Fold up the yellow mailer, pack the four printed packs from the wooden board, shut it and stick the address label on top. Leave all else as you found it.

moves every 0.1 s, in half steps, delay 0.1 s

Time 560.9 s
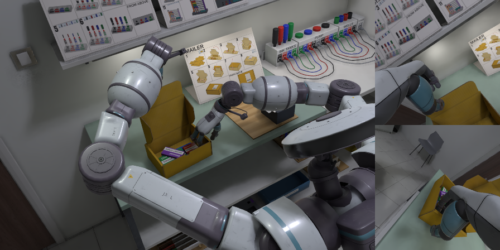C540 R491751521488597523411500454040t522528653i530588654m506588654e630711525 L443680533493599512552514415035t521470653i530414655m506415654e425657398

Rt500503500i500498500m500497500 L500508500t500497500i500505499m500503500
Rt500505500i500496500m500495500 L501516498t500495500i500507499m500505500
L502530496i500506500
Rt500504500i500496500m500495500 L502538496t500496500i500504500m500505500
Rt500504500i500496500m500495500 L502540496t500497500i500504500m500505500
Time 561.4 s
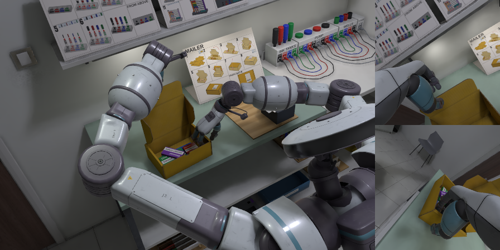C540 R491751521488597523411500454031t522532653i530584654m506584654e630711525 L443684533493599512552514416025t521465653i530421655m506419654e424658397

Ri500496500m500495500 L502534496t500497500i500505500m500505500e495508493
Rt500504500i500496500m500495500 L501520498t500497500i500504500m500505500
R500498500t500504500i500496500m500495500 L501508498t500496500i500505500m500505500
Rt500504500i500496500m500495500 Lt500496500i500505500m500505500
Rt499504500i500496500m500495500 Lt500496500i500505500m500505500
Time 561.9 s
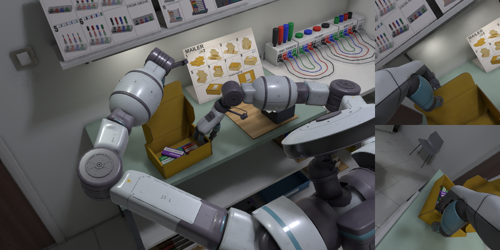C540 R491751521488597523411500454019t522538653i530578654m506576655e630711525 L443690532493599512552514415012t522460653i530428655m506427654e423660396

R499502502t499504500i500496500m500500499 L500500500t500496500i500505500m500505500
Rt500504500i500496500m500501499 Lt500496500i500505500m500505500
R500506500t500504500i500496500 L505500496504500502500t500496500i500504500m500505500
R500508500t500504500i500495500 L508502489507500504500t500496500m500503500
R500508500t500504500i500501500 L513504475515500510500t500496499i499504499m500501499
